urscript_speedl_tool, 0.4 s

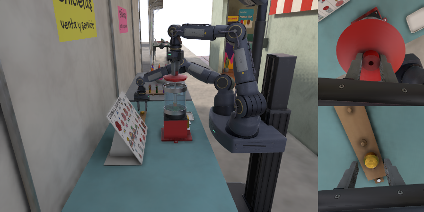R -140 591 1555, 0 100 0, -96 0 27, 49. L 88 245 1222, 0 100 1, 58 -1 82, 31. Base. Camera 641, -1 34 94, 100 2 0

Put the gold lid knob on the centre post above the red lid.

speedl(in_tool([-0.002, 0.001, 0.051, 0.00, 0.00, 0.00]), a=5) # right
rq_move(142) # right
speedl(in_tool([-0.001, 0.001, 0.076, 0.00, 0.00, 0.00]), a=5) # left
rq_move(255) # left
set_base([0.000, 0.000, 0.000])
